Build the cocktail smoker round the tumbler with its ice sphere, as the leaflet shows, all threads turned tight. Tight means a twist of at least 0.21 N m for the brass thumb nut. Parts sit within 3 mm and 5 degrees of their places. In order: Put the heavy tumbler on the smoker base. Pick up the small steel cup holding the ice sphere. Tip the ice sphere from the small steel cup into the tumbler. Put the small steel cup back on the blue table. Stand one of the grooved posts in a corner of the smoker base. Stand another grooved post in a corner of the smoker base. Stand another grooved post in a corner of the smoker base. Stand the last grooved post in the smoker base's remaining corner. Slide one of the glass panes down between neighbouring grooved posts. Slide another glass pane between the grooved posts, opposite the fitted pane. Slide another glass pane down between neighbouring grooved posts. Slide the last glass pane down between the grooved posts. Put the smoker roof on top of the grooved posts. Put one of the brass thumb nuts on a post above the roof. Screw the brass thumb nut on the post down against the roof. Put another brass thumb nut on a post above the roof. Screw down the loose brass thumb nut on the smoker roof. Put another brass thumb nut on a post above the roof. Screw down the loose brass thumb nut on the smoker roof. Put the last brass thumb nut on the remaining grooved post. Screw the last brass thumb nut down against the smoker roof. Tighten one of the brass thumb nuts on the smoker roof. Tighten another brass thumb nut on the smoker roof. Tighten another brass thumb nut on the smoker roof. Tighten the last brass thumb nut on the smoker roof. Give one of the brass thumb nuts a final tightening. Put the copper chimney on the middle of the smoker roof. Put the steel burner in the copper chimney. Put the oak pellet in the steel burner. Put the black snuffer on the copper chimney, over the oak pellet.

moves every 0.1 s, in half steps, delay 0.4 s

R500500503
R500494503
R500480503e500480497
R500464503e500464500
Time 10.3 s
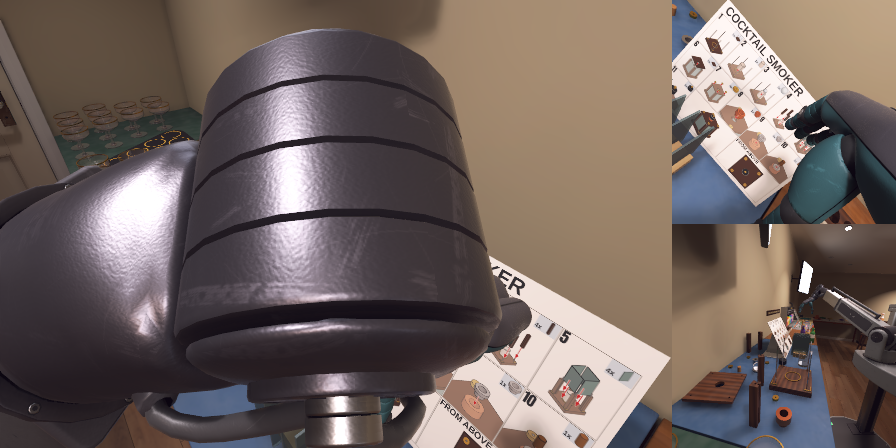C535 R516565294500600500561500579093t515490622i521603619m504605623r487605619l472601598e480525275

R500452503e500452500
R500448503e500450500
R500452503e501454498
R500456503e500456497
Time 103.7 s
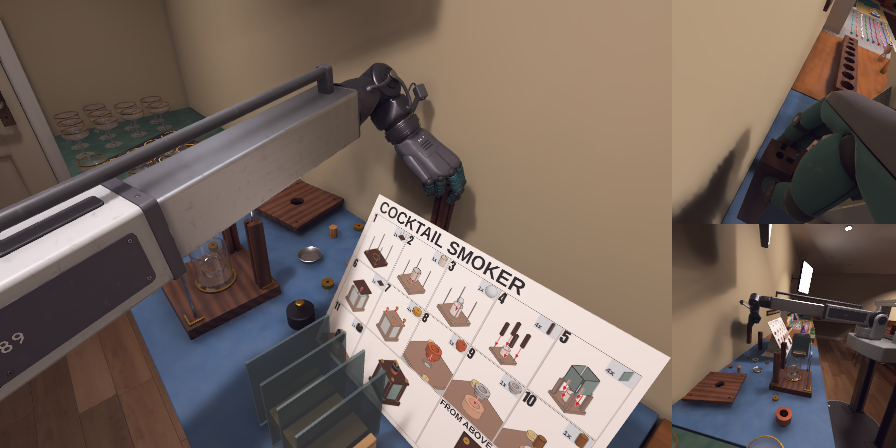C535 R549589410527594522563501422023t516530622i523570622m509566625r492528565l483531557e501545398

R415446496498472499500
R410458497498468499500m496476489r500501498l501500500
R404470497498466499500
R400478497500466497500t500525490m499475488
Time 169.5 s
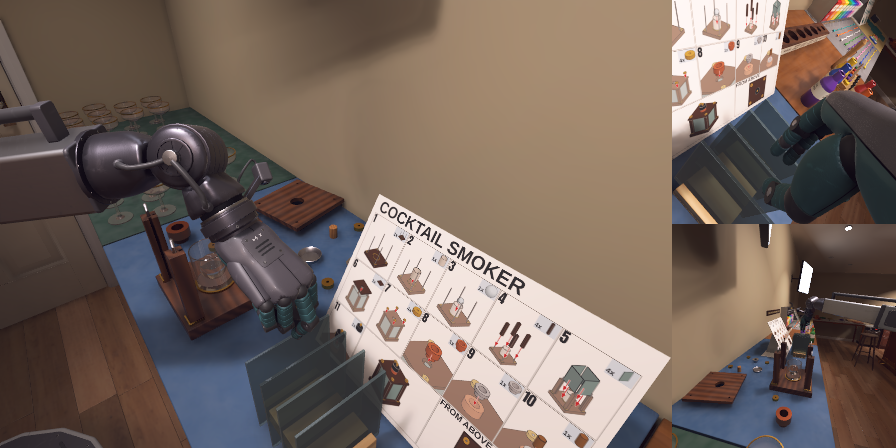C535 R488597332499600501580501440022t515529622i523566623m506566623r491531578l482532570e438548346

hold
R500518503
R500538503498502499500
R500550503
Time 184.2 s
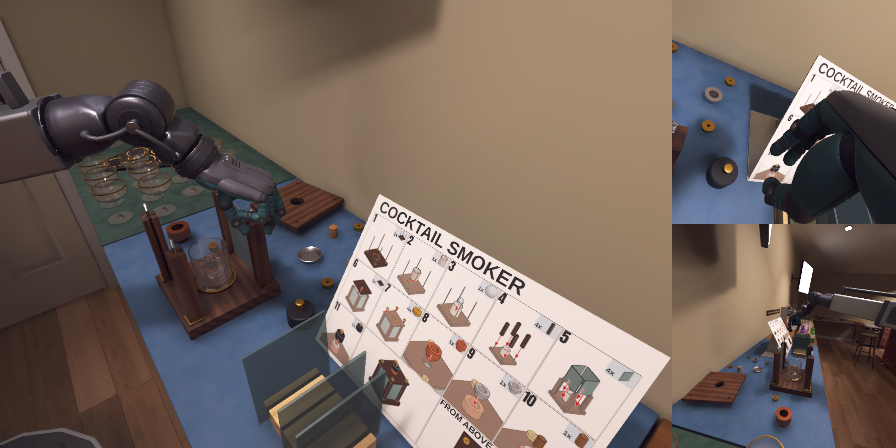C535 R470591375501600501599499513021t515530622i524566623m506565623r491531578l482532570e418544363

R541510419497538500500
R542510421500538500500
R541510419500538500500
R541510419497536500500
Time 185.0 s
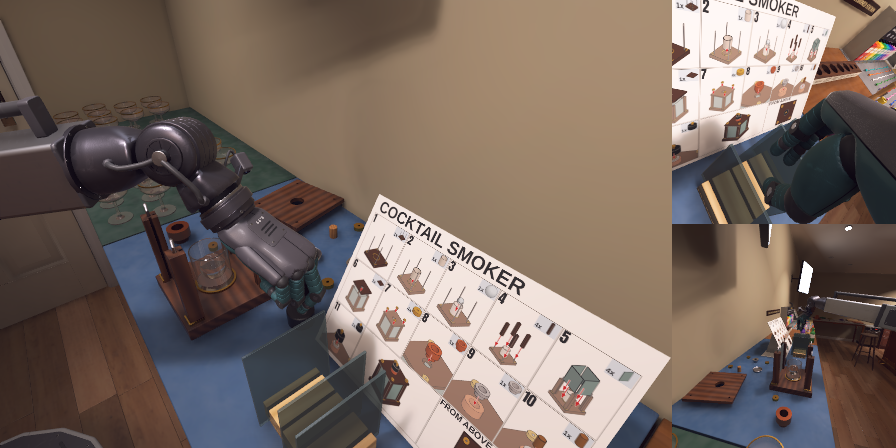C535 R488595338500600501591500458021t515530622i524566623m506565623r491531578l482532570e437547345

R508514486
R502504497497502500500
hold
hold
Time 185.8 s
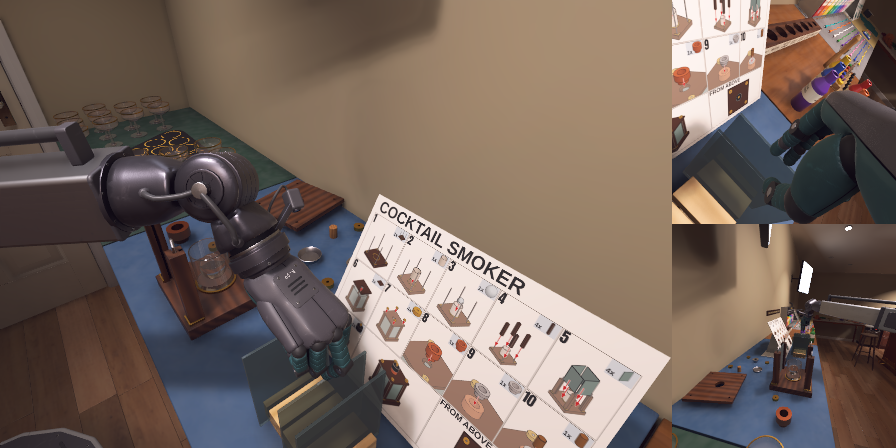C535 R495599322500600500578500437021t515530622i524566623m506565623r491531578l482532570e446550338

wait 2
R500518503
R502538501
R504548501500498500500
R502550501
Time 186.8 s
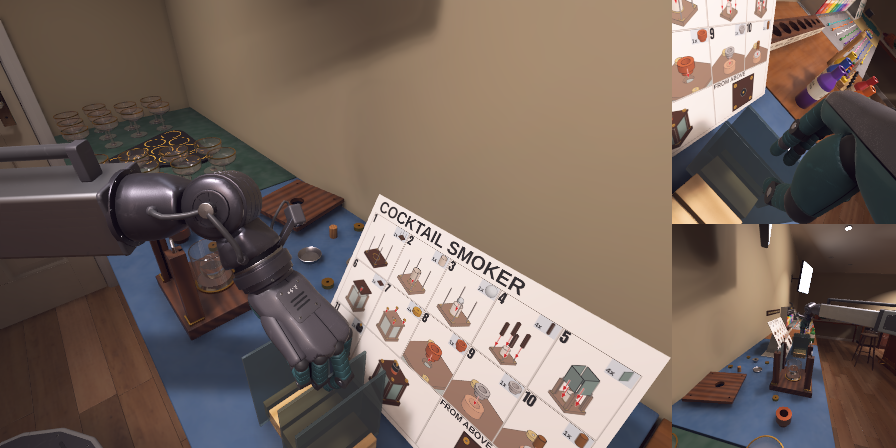C535 R496608322500600500579500438021t515530622i524566623m506565623r491531578l482532570e446558338

hold
hold
R499500502t500502500i500494499m500497500
Rt500504500i500492498m500496500
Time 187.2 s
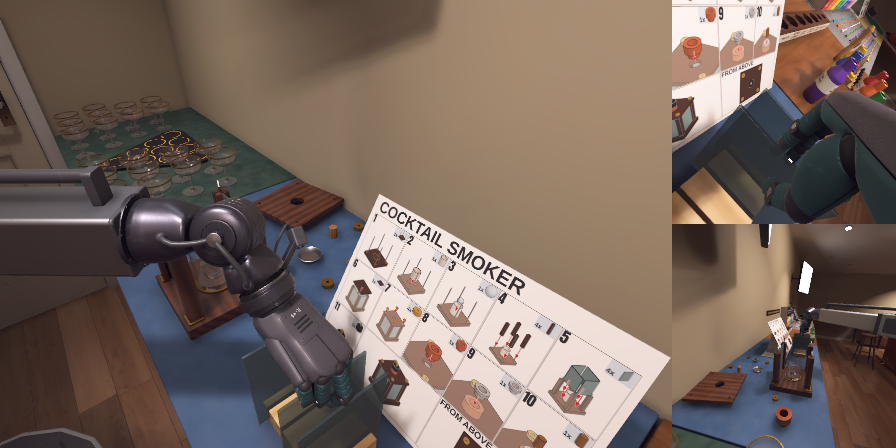C535 R496614322500600500579500438021t515530622i524566623m506565623r491531578l482532570e446562338

Ri500493499m500495500
Rt500504500m500495500
Rt500504500i500501500m500496500
Ri500499500m501495500
Rt500503500i500496499m501495500
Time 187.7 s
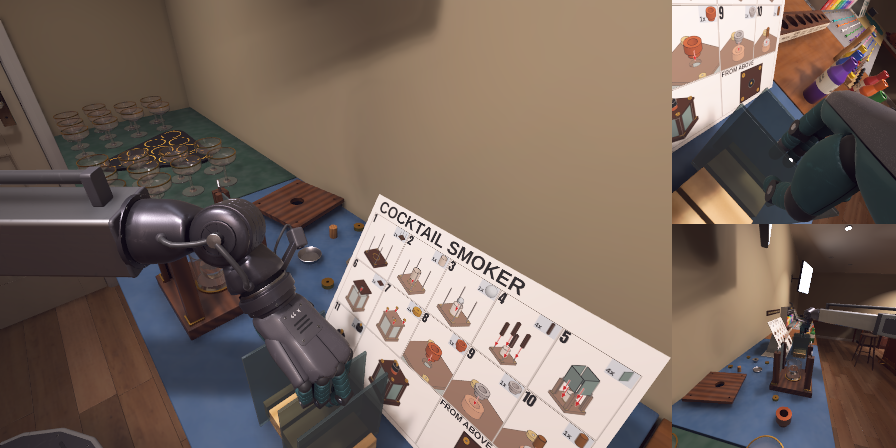C535 R495614322500600500579500438013t515533622i524559622m506562623r491531578l482532570e446562338

Rt500504500m500495500
Ri500496499m500495500
Rt500504499i499498500m499498499
Rt502515494i498493498m499494497r500499497l501500498
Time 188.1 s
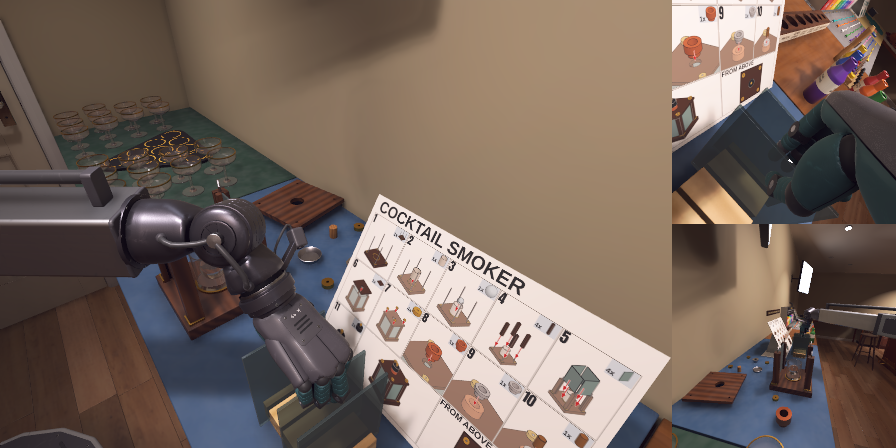C535 R495614322500600500579500438006t515536622i524558622m507556623r491531578l482532570e446562338

Rt503525487i497487495m499489493r500499496l502499496
R500486503t504527486i497486495m499488493r500499496
R500464503i497485494m498487493r500499496l502499496
R500438503t503526486r500499496l501499496
R499418502r500499496
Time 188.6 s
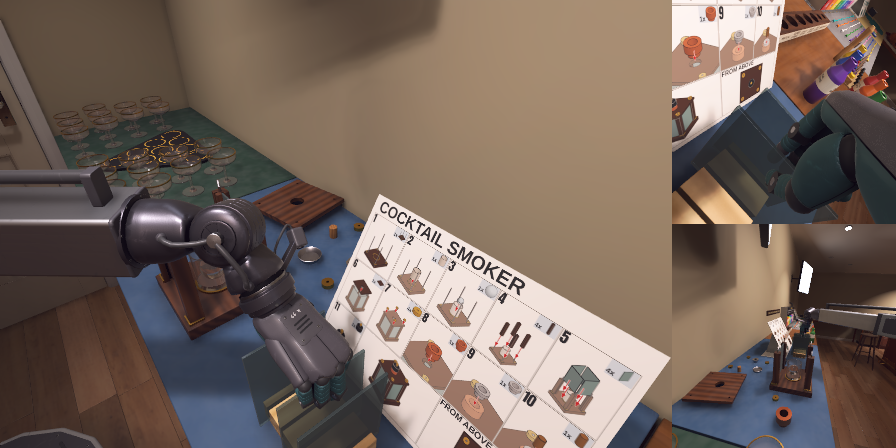C535 R495614322500600500578500438000t515539622i523556621m506552622r491531577l482532569e446562338

R498402503r500499496l501499496
R496394505r500499496l501500497
R493392510500496500500
R485396516500490500500m496487492r500499496l500500498
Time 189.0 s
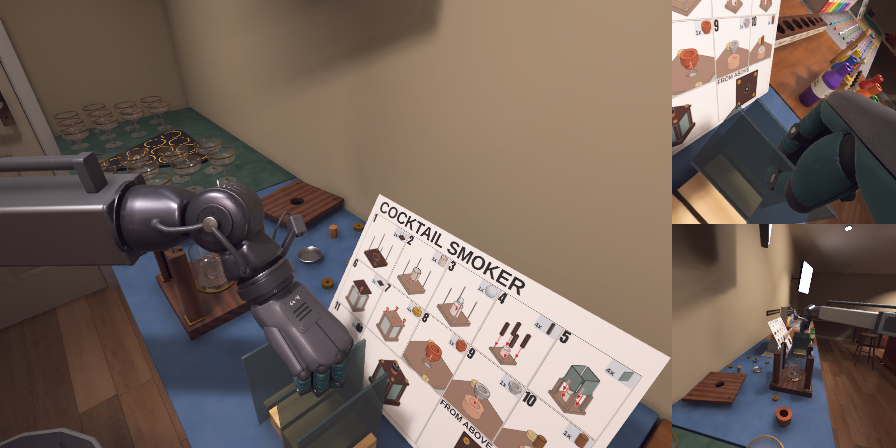C535 R496604322500600500579500438000t516539621i523554621m508552622r492530573l483530564e446552338

R471404528500484500500
R457414543500476500500i498487495r500500496l500501498
R446430555500468500500
R439448561500464500500
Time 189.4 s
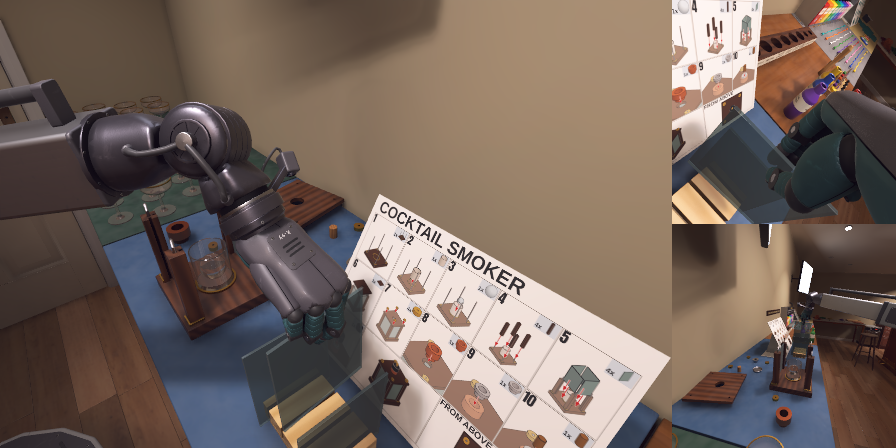C535 R494582323500600500580500440000t516540621i523554621m508552622r492529569l484530560e444532339

R437466563500464500500t502527486i496489496m497486492r500500497
R439478561502464501500
R439484561502462501500
R439488564499462502500
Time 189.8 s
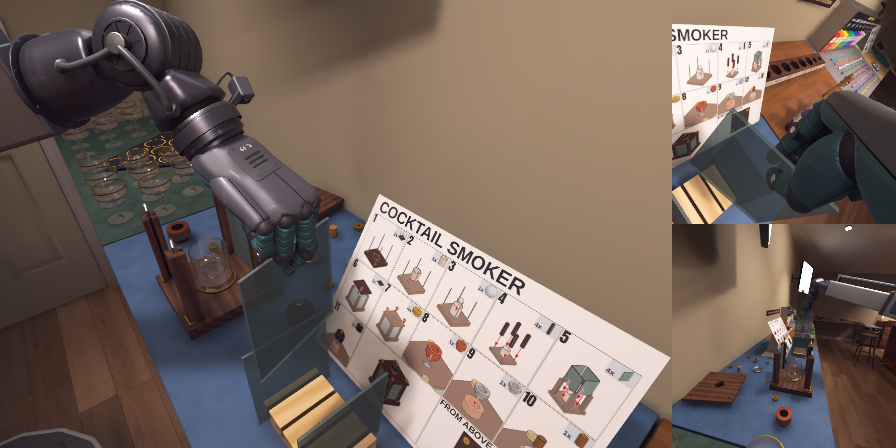C535 R485565333500600500590500457000t516540621i525553621m508552622r492528566l483531557e431520343

R439490564499462502500
R439490561502462501500
R437488563502462501500
R439488564502462501500
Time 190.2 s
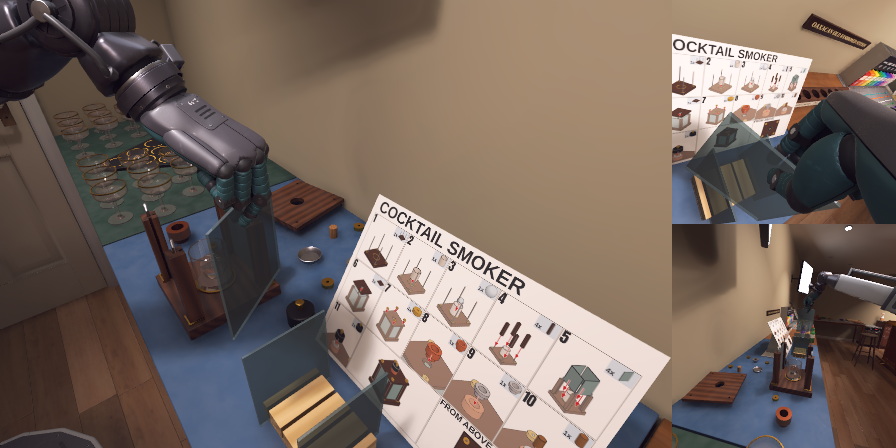C535 R471560345500600500599500483000t515540621i524553621m506552622r492528565l483531557e417517348

R440488563502462501500
R440490560502464501500
R437490563500462503500
R438490566499462502500
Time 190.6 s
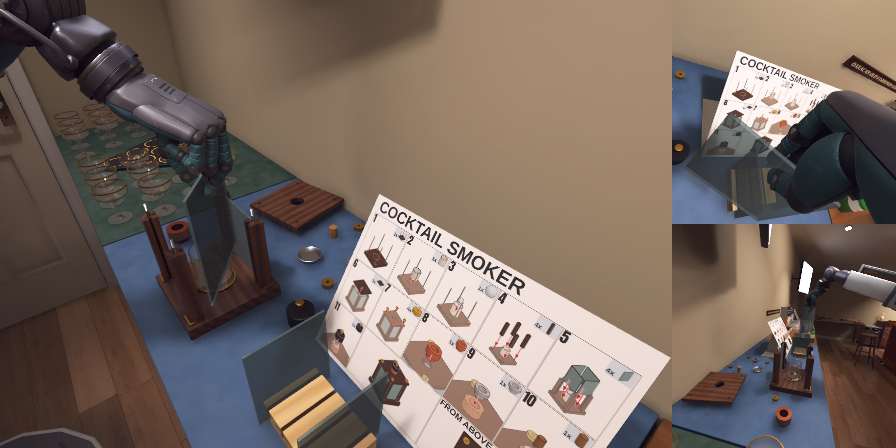C535 R458557359500600499599500512000t515540621i524553621m506552622r492528565l483531557e405515352

R439488564502462501500
R440490563502462501500
R441490561502464501500
R439488564500462503500
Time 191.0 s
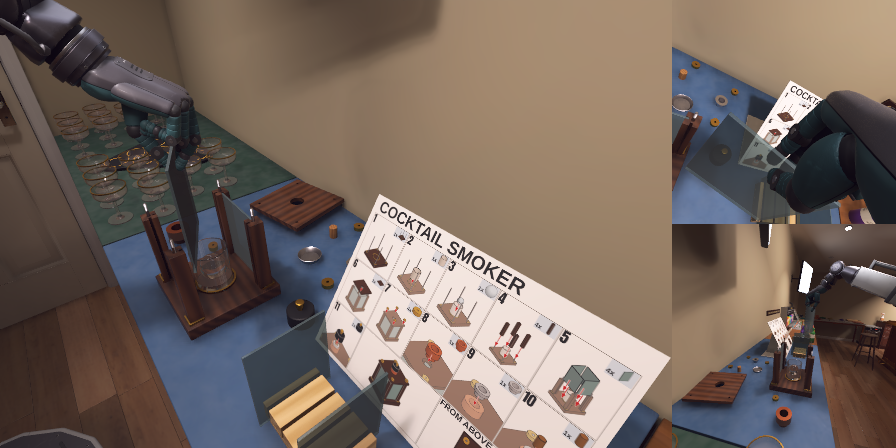C535 R444555372500600499592500539000t515540621i524553621m506552622r492528565l483531557e395514357

R443496559500464503500
R446510555502466501500
R460524543502474501500
R479538524500486503500
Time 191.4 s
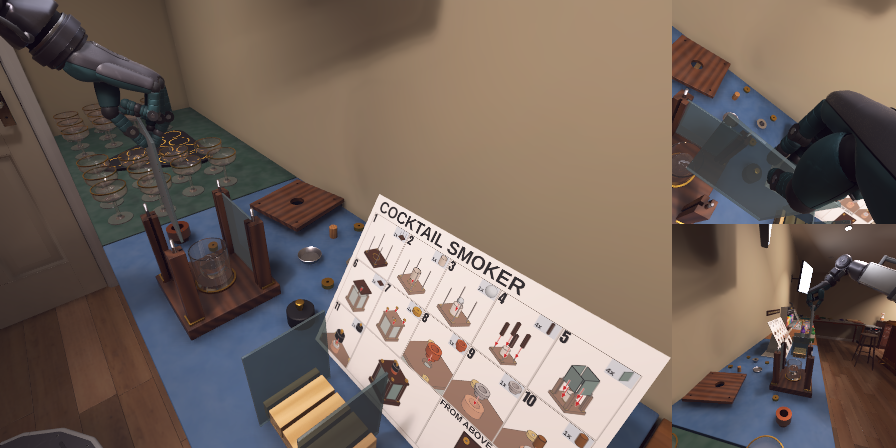C535 R431552385501600500578499563000t515540621i524553621m506552622r492528565l483531557e387512363

R494536511
R499520504
R500504503500500500500
hold
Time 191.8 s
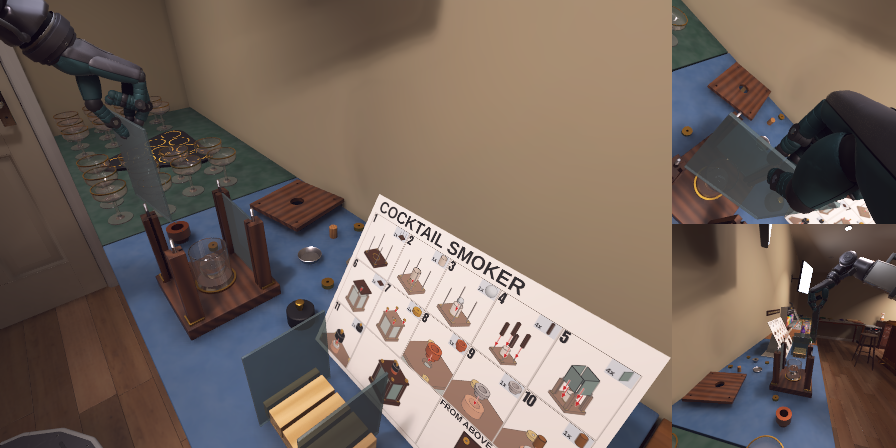C535 R420555395501600500562500578000t515540621i524553621m506552622r492528565l483531557e383516367

hold
hold
hold
R503500500
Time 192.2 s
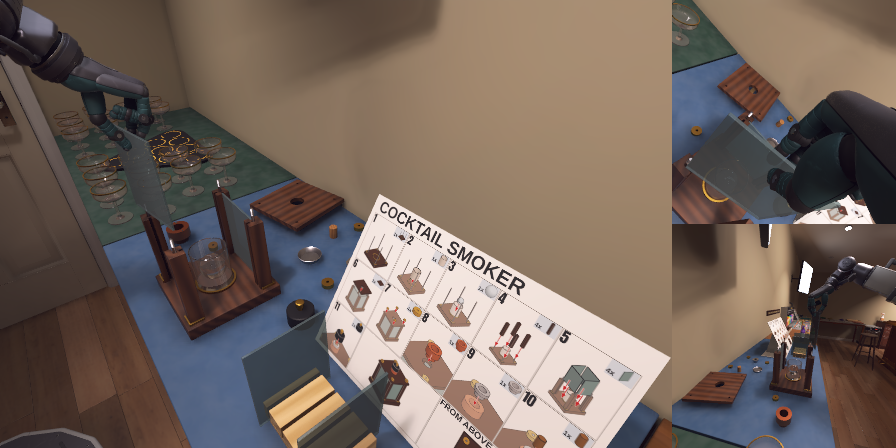C535 R420559396500600500562500579000t515540621i524553621m506552622r492528565l483531557e382518367

hold
hold
hold
R502502501500506500500t505527485r500501498
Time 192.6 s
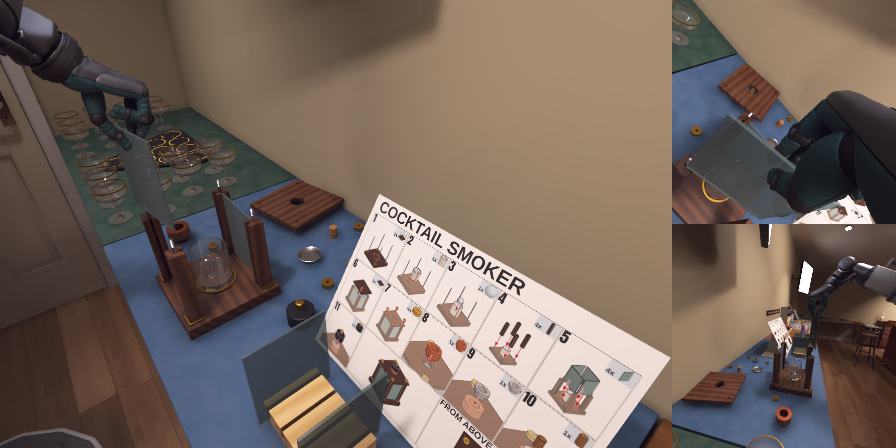C535 R420559396500600500562500579000t515540621i524553621m506552622r492528565l483531557e383518367

R500504500501512498500
R500506500501516498500
R500508500500520497500
R500516500500518497500
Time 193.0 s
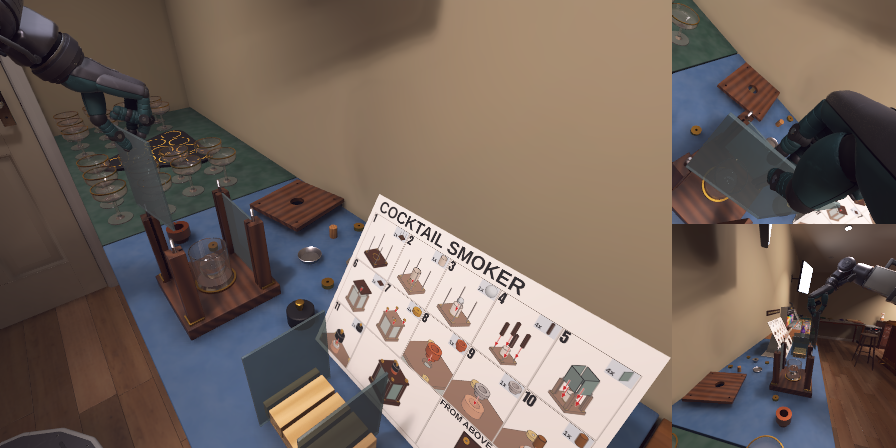C535 R420559395500600500562500578000t515540621i524553621m506552622r492528565l483531557e382519367

R500522500501512498500
R500520500501506498500
R500516503500502500500
hold
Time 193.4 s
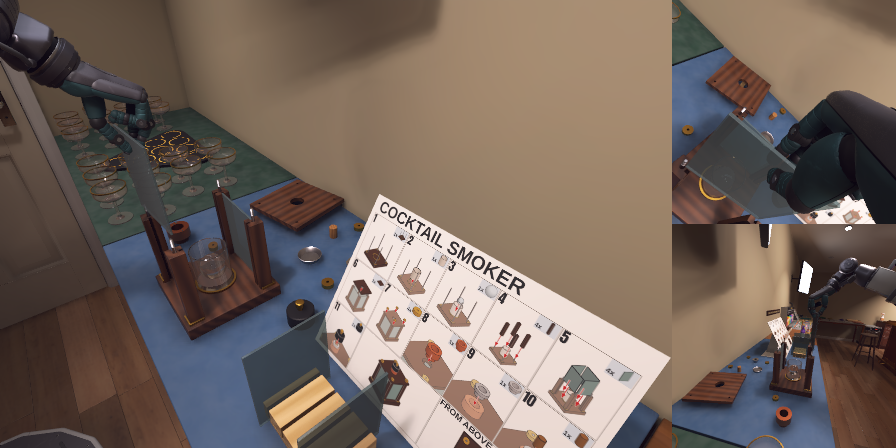C535 R420561395502600500572499570000t515540621i524553621m506552622r492529564l483531557e378521368

hold
hold
R502500501
R501500498
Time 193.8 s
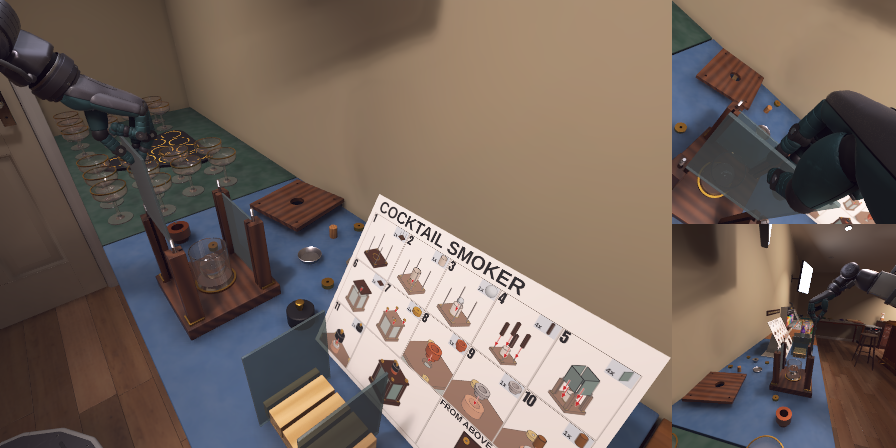C535 R420566395502600501575498567000t515540621i524553621m506552622r492529564l483531557e377525368

R501502498
R501502498
R502504501
R502504501
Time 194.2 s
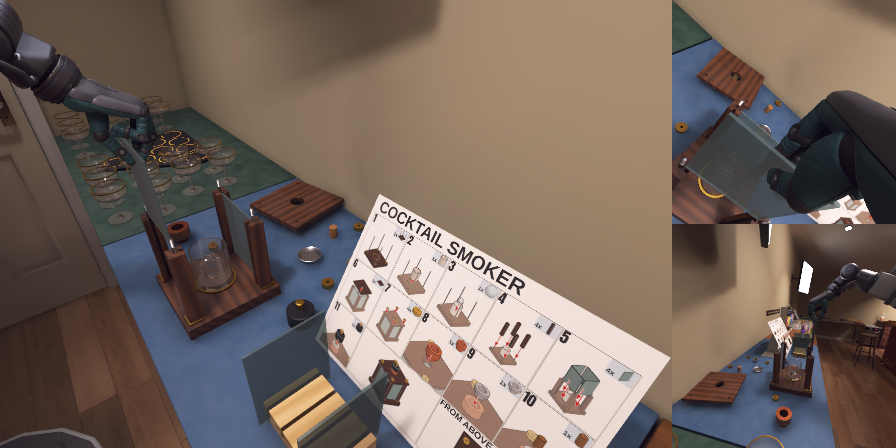C535 R420566395502600501575498567000t515540621i524553621m506552622r492529564l483531557e377525368

R500506503
R500506503
R502506501
R502506501
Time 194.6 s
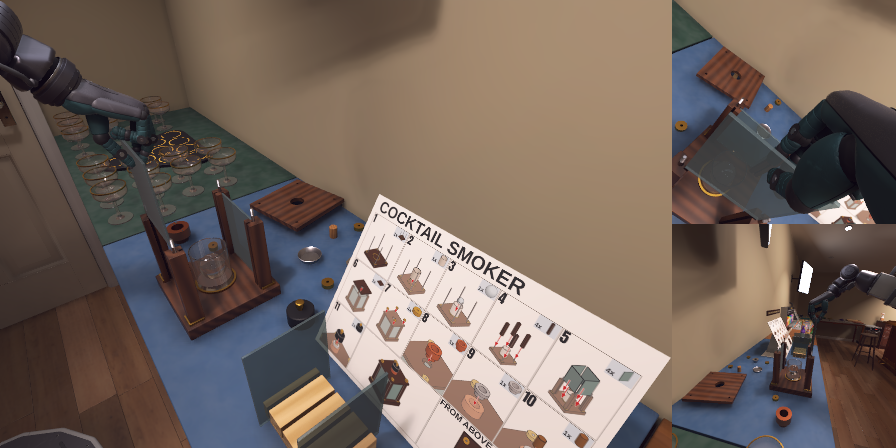C535 R420567394502600501575498567000t515540621i524553621m506552622r492529564l483531557e377525368

R502508501
hold
hold
hold
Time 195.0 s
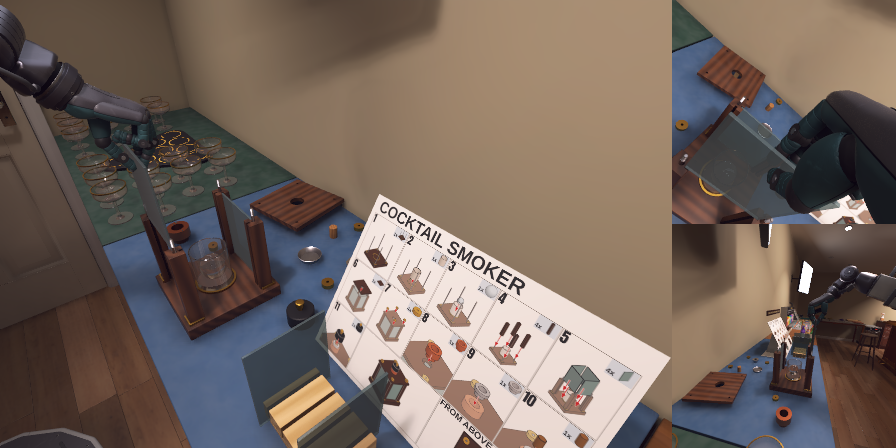C535 R420568394502600501575498567000t515540621i524553621m506552622r492529564l483531557e377527368

R500516503
R500534503
R500546503
R502552501
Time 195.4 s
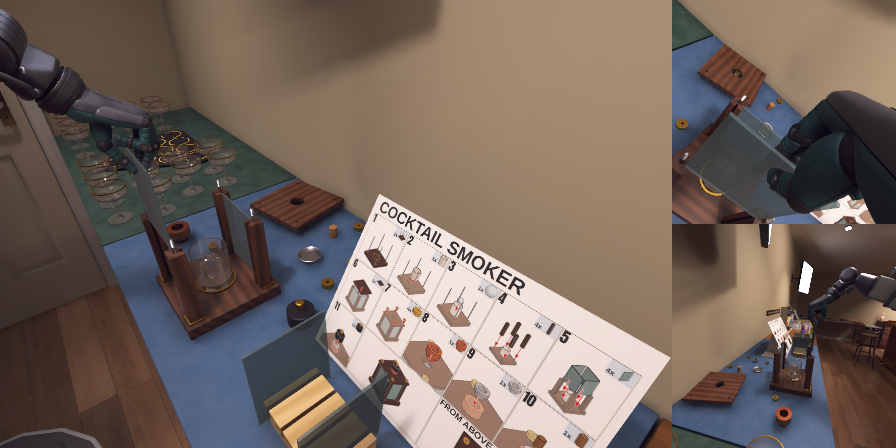C535 R420569394502600501574498567000t515540621i524553621m506552622r492529564l483531557e377527368

R502564501
R499574502
R499580502497500500500
R499580502
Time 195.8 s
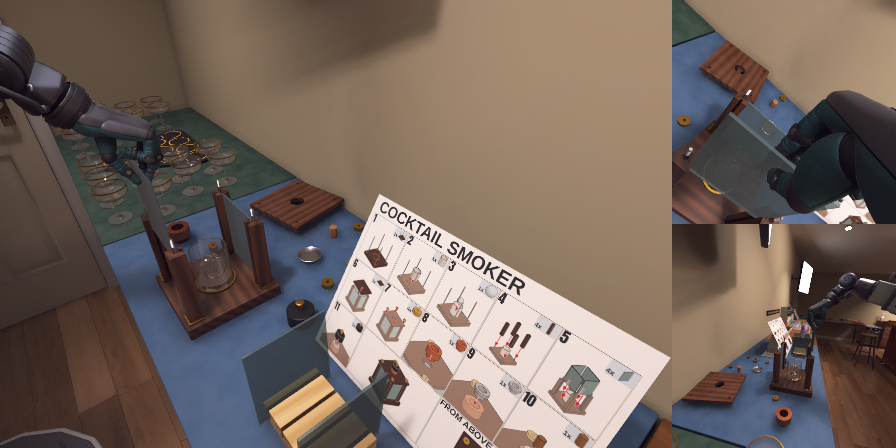C535 R420577394502600501574498567000t515540621i524553621m506552622r492529564l483531557e377535368

R500568503
R499556502
R500538500
R500526500
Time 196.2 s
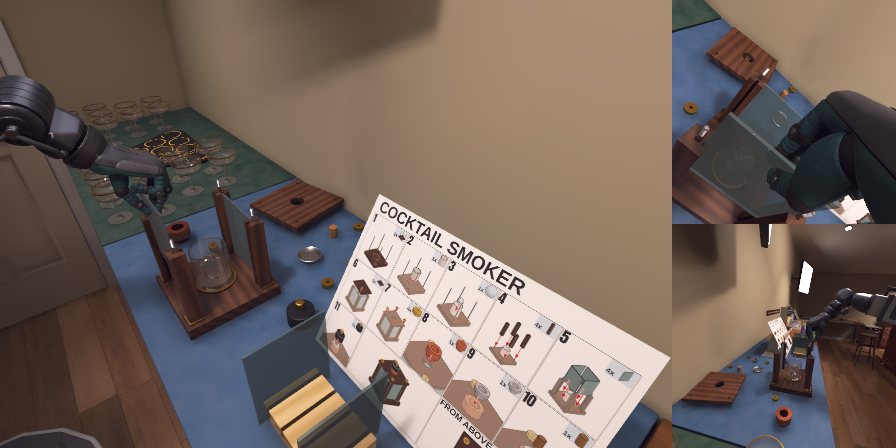C535 R419594394501600500575499567000t515540621i524553621m506552622r492529564l483531557e376549368

R500518500
R502512501
R502506501
R499502502
